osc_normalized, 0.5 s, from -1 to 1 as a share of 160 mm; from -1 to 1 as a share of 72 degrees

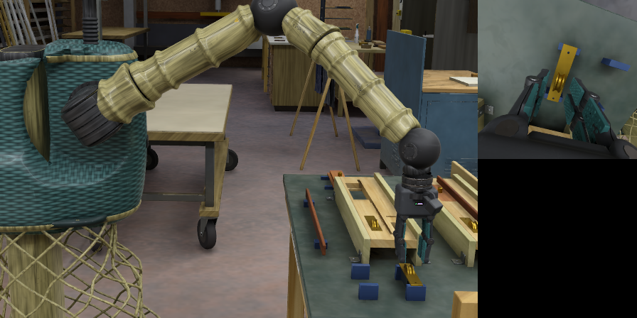R 780 -601 86, 1 0 -100, -99 14 -1, 36. Base. Camera 228 -1883 619, 12 96 -24, 99 -12 2

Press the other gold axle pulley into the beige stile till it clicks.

[-0.008, 0.007, -0.090, 0.000, 0.000, 0.000, 0.55, 0.000, 0.000, 0.000]
